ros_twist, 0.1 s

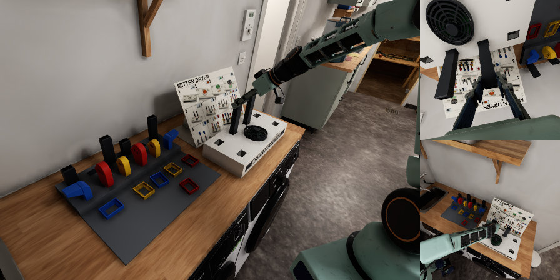R 677 61 226, 54 36 -76, -57 82 -1, 33. Base. Camera -52 450 604, 76 -29 -58, -29 -95 9

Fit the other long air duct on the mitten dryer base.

twist: {linear: {x: 0.000, y: 0.000, z: 0.050}, angular: {x: 0.04, y: 0.01, z: -0.02}}
gripper: {position: 0.045}
cmd_vel: {linear: {x: 0.000, y: 0.000}, angular: {z: 0.00}}
